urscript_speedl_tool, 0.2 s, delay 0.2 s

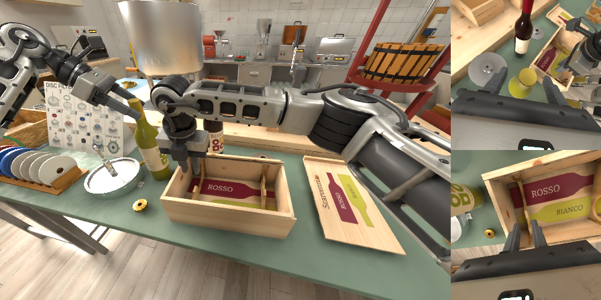R -96 304 293, 0 100 7, 99 1 -15, 24. L -248 176 403, 68 70 21, 30 0 -95, 74. Base. Camera 452, 0 63 78, 100 0 0

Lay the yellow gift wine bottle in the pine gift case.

speedl(in_tool([0.000, 0.000, 0.000, 0.00, 0.00, 0.00]), a=5) # right
rq_move(200) # right
speedl(in_tool([-0.003, 0.000, -0.002, 0.00, 0.00, 0.00]), a=5) # left
rq_move(176) # left
set_base([0.000, 0.000, 0.00])
